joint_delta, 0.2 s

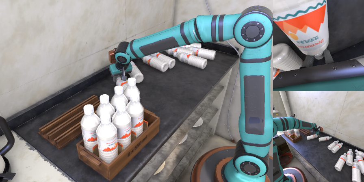R joints 4 9 107 -24 43 52, 794 -107 33, 35 -30 -89, 65 76 0, 31. Camera 265 850 676, 33 -76 -55, -91 -41 1

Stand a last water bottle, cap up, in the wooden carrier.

R491469474517556482496
